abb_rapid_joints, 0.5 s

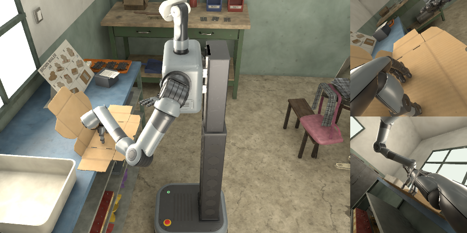R joints -39 20 16 97 126 -86 -114, 241 -256 810, 43 69 -58, 30 49 82, 28, tips 58 103 74, 33 143 97, 6 153 101, -22 144 97. L joints 26 31 -46 105 62 -66 -34, 466 -4 859, -2 -1 -100, -5 100 -1, 61, tips 17 -6 124, 27 -84 125, 6 -84 124, -16 -85 121. Torso joints 727. Base. Camera 39 1290 1981, 3 -79 -61, -100 -2 -2
T_ROB_R: MoveAbsJ [-39.1,20.5,16.3,96.9,126.2,-85.7,-113.6], vmax, fine, tool0;
T_ROB_R: g_MoveTo 28.2;
T_ROB_R: Set_thumb [57.5,103.2,73.9];
T_ROB_R: Set_index [33.3,142.7,96.7];
T_ROB_R: Set_middle [5.6,153.0,101.4];
T_ROB_R: Set_ring [-21.9,144.2,97.1];
T_ROB_L: MoveAbsJ [26.2,31.0,-46.2,104.7,62.1,-66.4,-34.5], vmax, fine, tool0;
T_ROB_L: g_MoveTo 61.4;
T_ROB_L: Set_thumb [16.7,-6.1,123.6];
T_ROB_L: Set_index [27.0,-84.5,124.9];
T_ROB_L: Set_middle [5.6,-83.6,124.5];
T_ROB_L: Set_ring [-16.0,-84.8,120.9];
Set_torso [726.7];
Set_base [0.0,0.0,0.0];

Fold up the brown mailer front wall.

T_ROB_R: MoveAbsJ [-39.3,17.0,13.5,92.2,124.3,-87.6,-119.3], vmax, fine, tool0;
T_ROB_R: g_MoveTo 28.4;
T_ROB_R: Set_thumb [58.2,102.6,73.9];
T_ROB_R: Set_index [33.4,142.5,96.9];
T_ROB_R: Set_middle [5.6,153.2,101.4];
T_ROB_R: Set_ring [-21.5,143.9,96.8];
T_ROB_L: MoveAbsJ [26.0,30.2,-46.7,102.5,62.6,-65.3,-35.8], vmax, fine, tool0;
T_ROB_L: g_MoveTo 46.7;
T_ROB_L: Set_thumb [17.7,-17.2,123.5];
T_ROB_L: Set_index [26.9,-84.6,124.9];
T_ROB_L: Set_middle [5.6,-88.8,125.3];
T_ROB_L: Set_ring [-15.5,-84.9,120.8];
Set_base [0.2,0.0,0.0];
